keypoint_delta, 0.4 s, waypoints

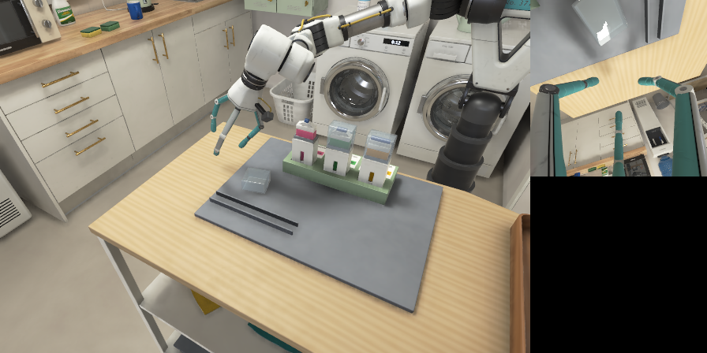R -124 490 743, -43 89 15, -89 -38 -25, 86, tips 0 -50 199, 42 25 199, -42 25 199. Base. Camera 601, -2 64 77, 100 3 0

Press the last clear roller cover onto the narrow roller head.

R524501456596494425569556522t500500500i499500500m500500500 B500500500
